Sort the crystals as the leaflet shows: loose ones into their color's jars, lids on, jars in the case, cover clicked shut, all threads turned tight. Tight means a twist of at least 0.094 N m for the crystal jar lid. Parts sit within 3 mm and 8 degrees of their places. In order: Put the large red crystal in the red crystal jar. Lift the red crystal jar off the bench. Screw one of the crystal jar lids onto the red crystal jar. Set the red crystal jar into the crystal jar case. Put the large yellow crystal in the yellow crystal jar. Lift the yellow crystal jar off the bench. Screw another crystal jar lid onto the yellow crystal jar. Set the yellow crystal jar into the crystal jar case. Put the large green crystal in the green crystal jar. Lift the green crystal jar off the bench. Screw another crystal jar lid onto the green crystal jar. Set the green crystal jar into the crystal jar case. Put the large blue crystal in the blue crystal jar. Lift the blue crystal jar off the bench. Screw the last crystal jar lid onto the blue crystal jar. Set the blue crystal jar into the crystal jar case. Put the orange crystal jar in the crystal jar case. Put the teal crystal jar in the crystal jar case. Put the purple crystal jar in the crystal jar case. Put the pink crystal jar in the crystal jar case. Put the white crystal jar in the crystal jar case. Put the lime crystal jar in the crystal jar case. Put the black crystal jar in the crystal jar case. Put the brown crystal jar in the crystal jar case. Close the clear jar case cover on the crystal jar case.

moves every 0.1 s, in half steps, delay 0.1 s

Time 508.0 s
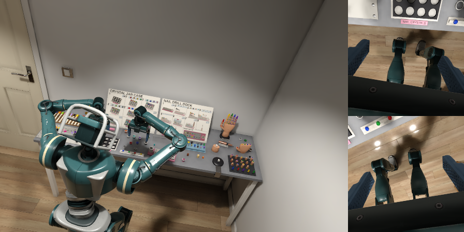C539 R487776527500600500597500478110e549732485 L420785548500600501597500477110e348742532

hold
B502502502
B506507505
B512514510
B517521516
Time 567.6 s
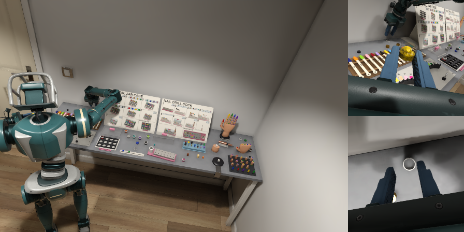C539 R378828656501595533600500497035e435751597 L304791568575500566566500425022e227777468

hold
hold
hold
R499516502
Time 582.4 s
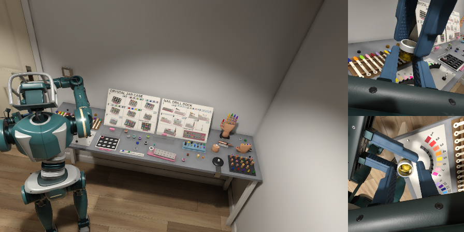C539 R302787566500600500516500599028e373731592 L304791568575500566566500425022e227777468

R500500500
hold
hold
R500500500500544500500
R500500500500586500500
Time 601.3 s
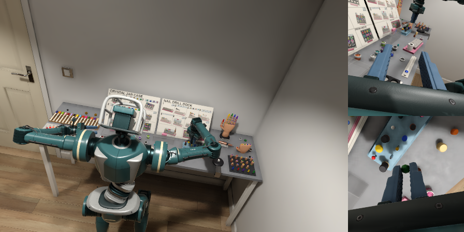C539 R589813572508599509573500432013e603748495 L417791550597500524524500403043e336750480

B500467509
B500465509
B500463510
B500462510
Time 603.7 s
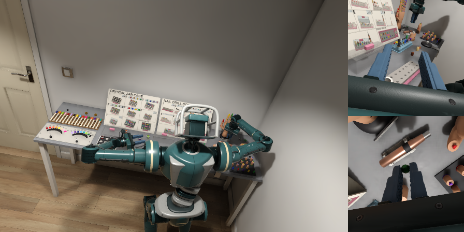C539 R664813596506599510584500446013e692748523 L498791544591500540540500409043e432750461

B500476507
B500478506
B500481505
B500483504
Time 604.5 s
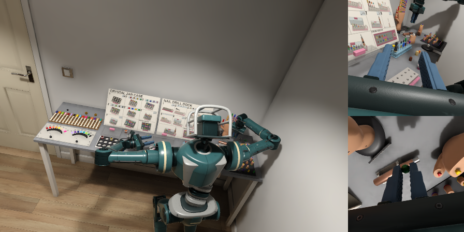C539 R676813602506599511586500449013e708748530 L512791544590500543543500410043e450750459

B500494502
hold
hold
hold
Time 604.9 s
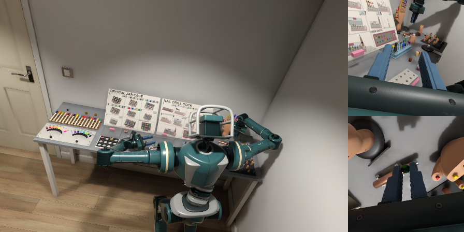C539 R677813602506599511586501449013e709748531 L514791544590500544544500410043e452750459

R503500499
R507500500 B501502500
R513500498 B502505500
R515500498 B503508500
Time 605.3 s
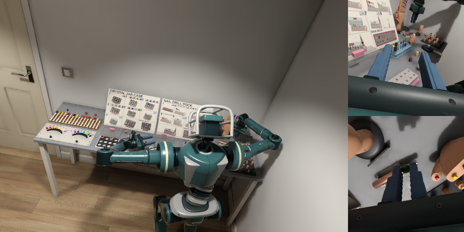C539 R678813602506599511586501449013e709749531 L513791544590501544544500410043e451750459

R520500498 B503511500
R525500497 B504512500
R526500495 B504513501
R525500497 B504513501
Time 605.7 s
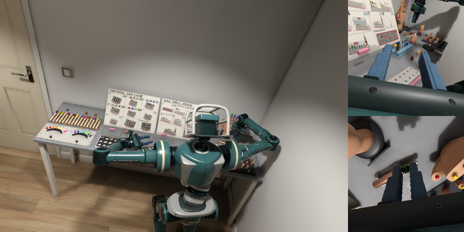C539 R677813602506599511586501449013e706750529 L508791545590500544544500410043e447750459

R525500497 B504513500
R523500498 B504512500
R520500498 B503509500
R515500498 B502506500
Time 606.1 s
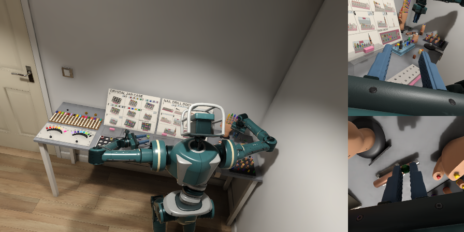C539 R677813603506599511586500449013e700751527 L502791546590500544544500410043e440750460

B501504500
hold
R500500500
hold
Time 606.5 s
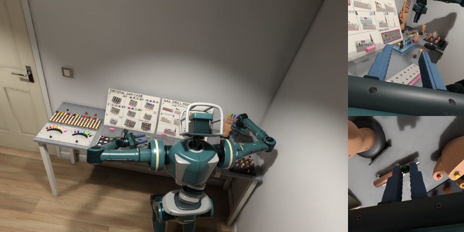C539 R677813603506599511586500449013e699752526 L500791546590500544544500410043e439750460

hold
hold
R514502508
R533506518
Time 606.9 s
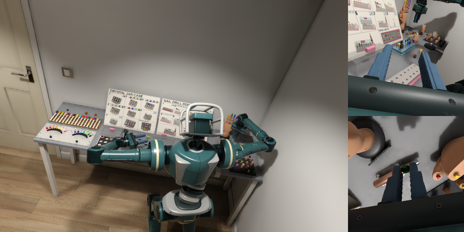C539 R677813603506599511586500449013e699752526 L501791546590500544544500410043e439750460

R557512530
R575514542
R587516546
R588516547
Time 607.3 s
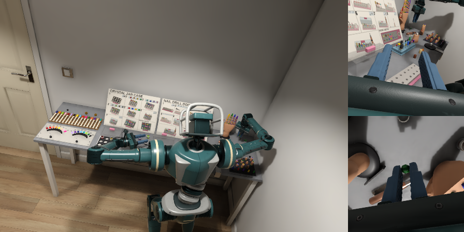C539 R691816610505599510586501449013e698751530 L501791546590500544544500410043e439750460

R586522548
R579530544
R555534529
R528530515
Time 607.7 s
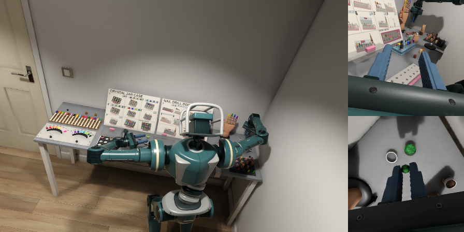C539 R708822620505599510586501449013e692751541 L501791546590500544544500410043e439750460

R510518506
hold
hold
hold
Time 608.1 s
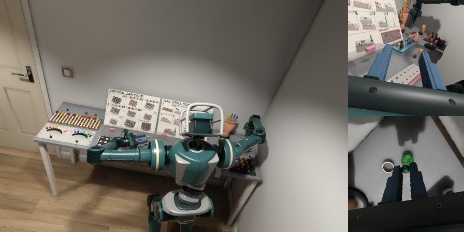C539 R710825621506599511586500449013e690753544 L501791546590500544544500410043e439750460

R502508501
R505518503
R503528502498500499500
R502532501
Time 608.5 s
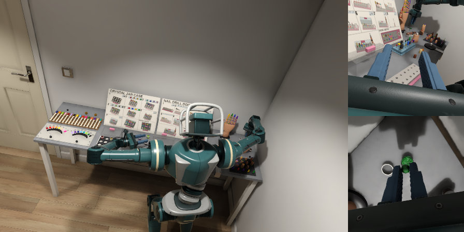C539 R711828621506599510586500449013e689754545 L501791546590500544544500410043e439750460

R500526500
R500516500
R500508500
R500502500
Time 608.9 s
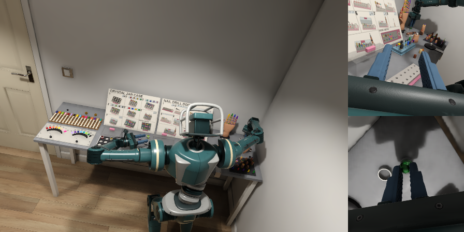C539 R711833621506599510586500449013e688756547 L501791546590500544544500410043e439750460

hold
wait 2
R500500500500500500520
Re498494503 Le500498500
hold
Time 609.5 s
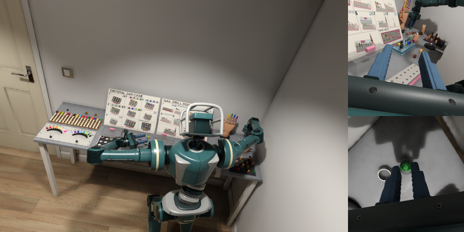C539 R711833621506599510586500449022e688756547 L501791546590500544544500410043e439750460

hold
hold
hold
R500504500
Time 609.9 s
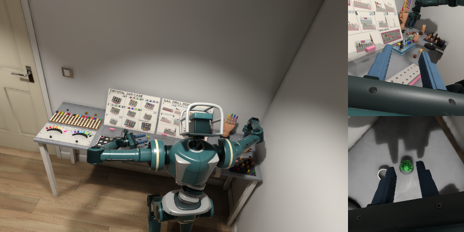C539 R711833621506599510586500449033e687756547 L501791546590500544544500410043e439750460

R500508500
R500510500
R500510500
hold
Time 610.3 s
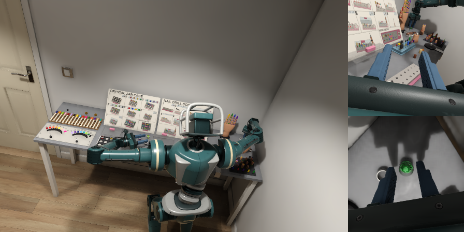C539 R711834621506599510586500449033e687756547 L501791546590500544544500410043e439750460

hold
hold
R500500500499500502467
hold
R498500499500500500500
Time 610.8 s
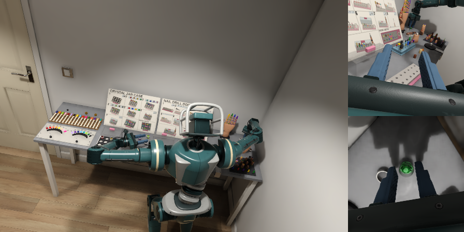C539 R711835621505599510586500449024e687757548 L501791546590500544544500410043e439750460

hold
R500500500
hold
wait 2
R500482500 L516500508
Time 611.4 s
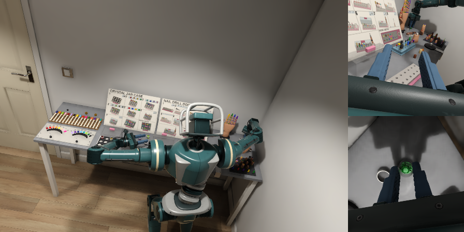C539 R711835621506599510586500449021e687757548 L501791546590500544544500410043e439750460

R499464497 L538500519
R487452487500494500500 L563500532
R472448473500488500500 L585500541
R450454455500484500500 L597500545
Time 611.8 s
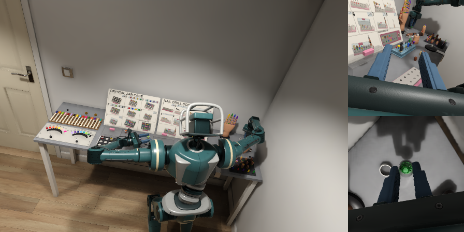C539 R709827619506599510588500452021e692752541 L511791551590500544544500410043e438758467

R430466443499484502500 L597500548
R413474444499484502500 L597498548
R405474453499484502500 L592498545
R401474462499484502500 L572500535
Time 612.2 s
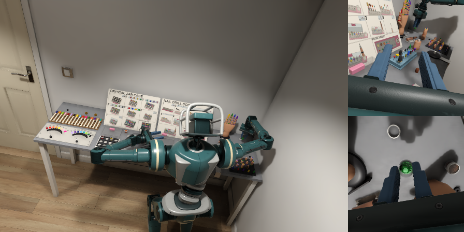C539 R696820609505599511592500461021e698752529 L530791560590500543543500410043e438771478

R398476468499484502500 L547500522
R394476470497484501500 L523502512
R396474471497484501500 L505502503500500500500
R397474472499484502500
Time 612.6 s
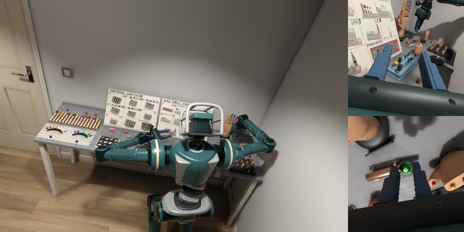C539 R674814602503599512596500473021e700753526 L541791565590500544544500410043e441778488

R397476472499484502500 L500500500
R397476472499484502500
R396476471499484502500
R396474471500484500500e477474542
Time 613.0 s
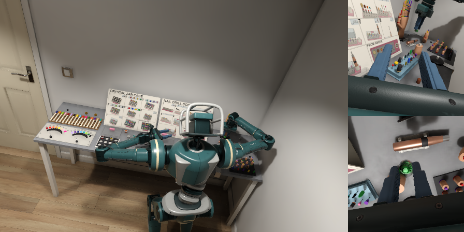C539 R651808595502599512599500485021e697750530 L541791566590500544544500410043e441778488

R397474472500482500500e468464548
R396474474499482502500
R397474472499484502500
R397474472499484502500
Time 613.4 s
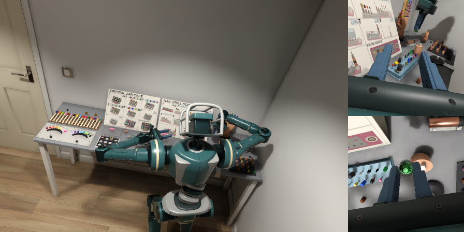C539 R629802589500599512600500498021e691744541 L541791566590500544544500410043e441778488

R397474472500484500500
R397474472500484500500
R397474472499484502500e428462552
R397474472499484502500e421460548
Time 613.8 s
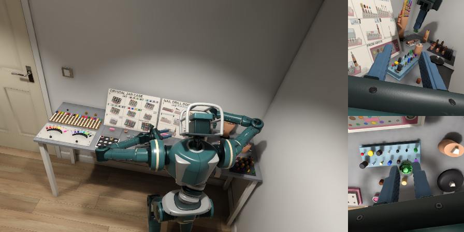C539 R606797583499599512600500510021e678737554 L541791566590500544544500410043e441778488

R399474473500484500500e417464543
R397474472502484501500e410468539
R397474472501484503500e410472532
R396474471499484502500e406474527
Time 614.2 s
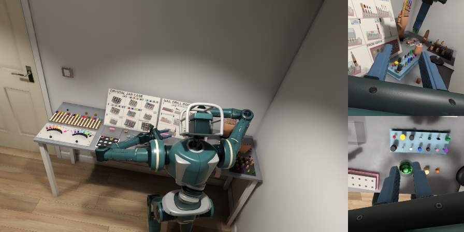C539 R584791576498599511598500522021e659728563 L541791566590500544544500410043e441778488

R396474474500484500500e405478521
R397474472502484501500e403480513
R398476470499484502500e404484507
R399480473499484502500e403488501
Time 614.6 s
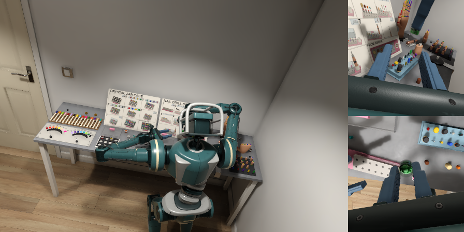C539 R558785569496599511594500535021e632722568 L541791566590500544544500410043e441778488

R405488475502484501500
R427500478502486501500
R451506484499488502500
R476506493
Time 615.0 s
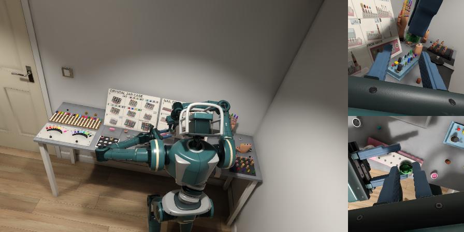C539 R541783564495599510590500544021e618722568 L541791566590500544544500410043e441778488

hold
hold
hold
hold
hold
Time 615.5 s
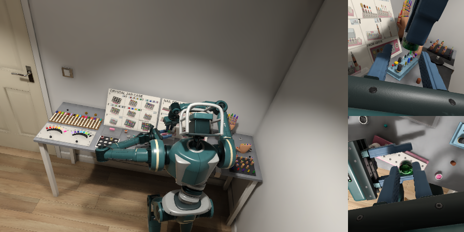C539 R538783563494599510589501546021e616723568 L541791566590500544544500410043e441778488

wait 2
R503510502
R503518502
R502518501
R500516500503500499500
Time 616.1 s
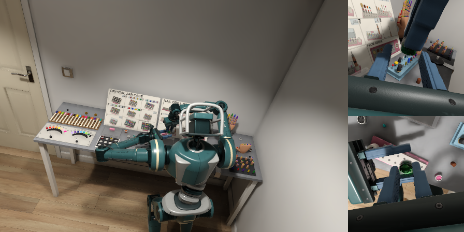C539 R539786563494599509589501546021e616724568 L541791566590500544544500410043e441778488

hold
R500502500500500500500
hold
hold
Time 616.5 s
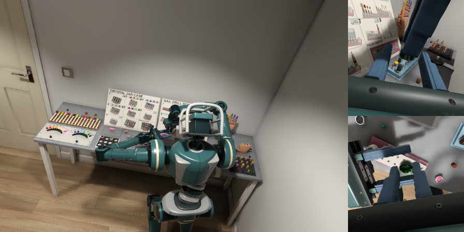C539 R539788563494599510589500546021e616724568 L541791566590500544544500410043e441778488

L500500500500500500460
L500500500500500500460
L500500500500500500462
hold
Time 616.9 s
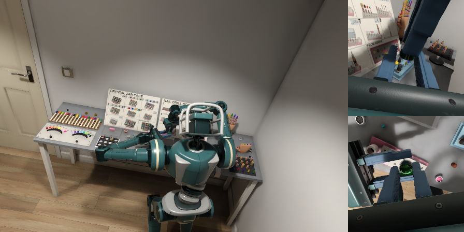C539 R539787563494599510589500546021e616724568 L541791566590500544544500410024e441778488

hold
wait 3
R501500498500500500514
hold
R500500500
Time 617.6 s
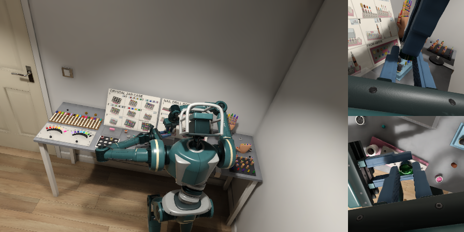C539 R539787563494599510589500546025e616724568 L541791566590500544544500410022e441778488

hold
hold
hold
R502486501
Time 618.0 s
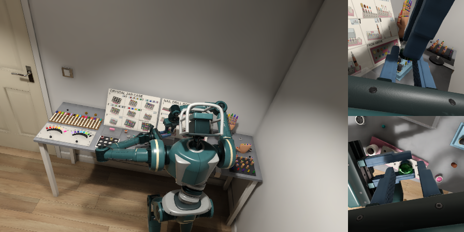C539 R539787563494599510589500546035e616724568 L541791566590500544544500410022e441778488

R510472504
R539472512500508500500
R569482521498514499500
R590502525497518498500e584498500
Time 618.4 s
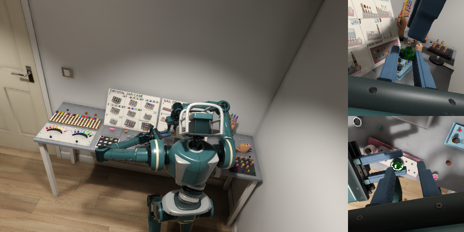C539 R544783565495599511590500543035e620722568 L541791566590500544544500410022e441778488

R599520523498518499500e591504497
R601528522498518499500e599514495
R601528522498518499500e595520490
R601528522497518498500e595522483
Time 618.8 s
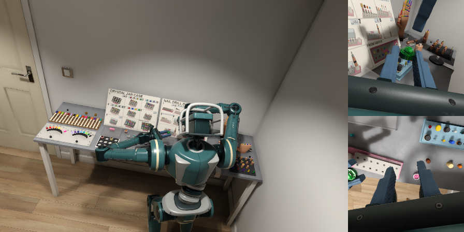C539 R566787570496599509595501530035e640724568 L541791566590500544544500410022e441778488

R601528522497518498500e594524478
R600528521498518499500e591526471
R602528521498518499500e590530464
R602528521498518499500e587532457
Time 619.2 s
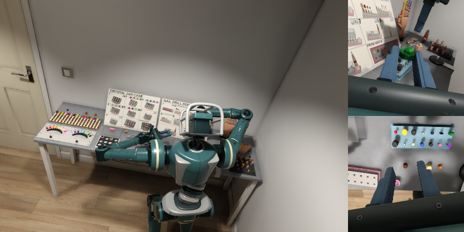C539 R588793575498600508599501517035e661729563 L541791566590500544544500410022e441778488

R600528521498516499500
R600528521498518499500
R600528521497518498500
R602528521497518498500
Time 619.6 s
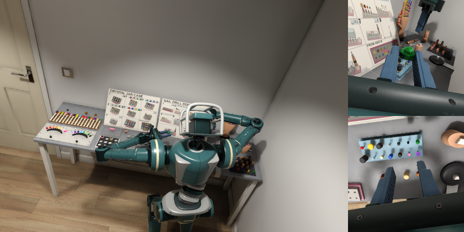C539 R610799580499600507600501503035e679737553 L541791566590500544544500410022e441778488

R601526522498518499500
R601528522498518499500
R600528521498518499500
R600526521498516499500
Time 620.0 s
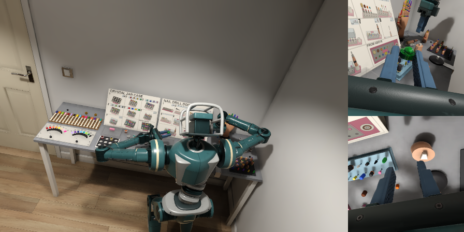C539 R632805585500600505599500490035e692746540 L541791566590500544544500410022e441778488

R601528522498518499500
R600528521498518499500
R600528521500518500500
R600526521499518502500
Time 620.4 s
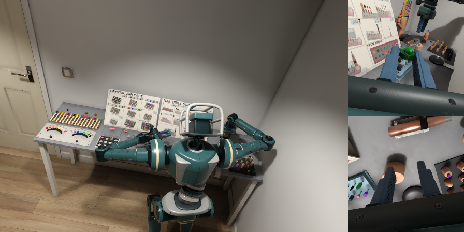C539 R654811590501600504597500477035e698752529 L541791566590500544544500410022e441778488

R601526522497518501500
R601528522498518499500
R596528527498518499500
R590526544498518499500e491490523 Le498500499
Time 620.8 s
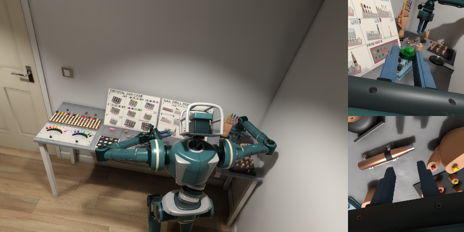C539 R677817595500600502593501464035e700755523 L541791566590500544544500410022e441778488

R580524561500516500500
R567520579500516500500
R554522585498518499500
R543522583501516498500
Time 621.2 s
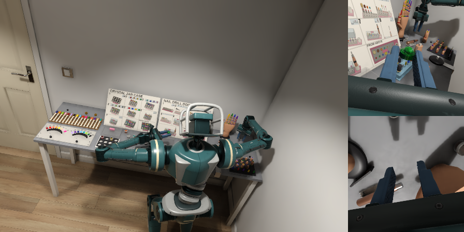C539 R693823609499600500588501452035e696752533 L541791565590500544544500410022e441778488

R537524574500514500500
R527528559500512500500
R513532541500512500500
R505528522501510498500
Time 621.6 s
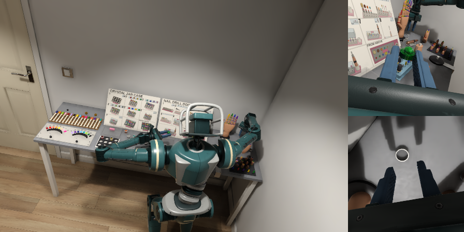C539 R701829623499600499582500443035e684755551 L541791566590500544544500410022e441778488

hold
hold
R499500502
hold
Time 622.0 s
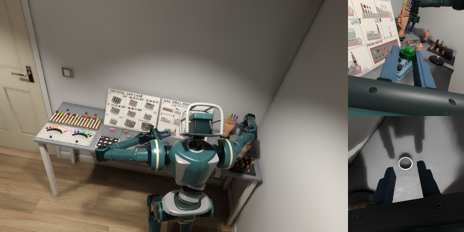C539 R701832625500600500580500440035e680758555 L541791566590500544544500410022e441778488

hold
R500516500
R499530502
R499532502 L500500500
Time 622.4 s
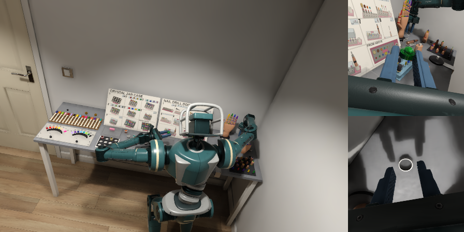C539 R701834625500600500580500440035e679759556 L541791566590500544544500410022e441778488

R500526500
R501514498
R500504500
hold
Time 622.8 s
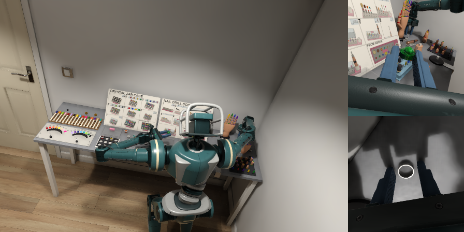C539 R701838625500600500580500440035e677762557 L541791565590500544544500410022e441778488

hold
R500500500500500500465
hold
hold
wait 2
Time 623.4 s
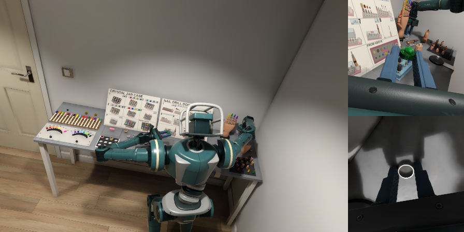C539 R701838625500600500580500440025e677762557 L541791566590500544544500410022e441778488

hold
R500482500
R499462497499498502500
R493450484499488502500
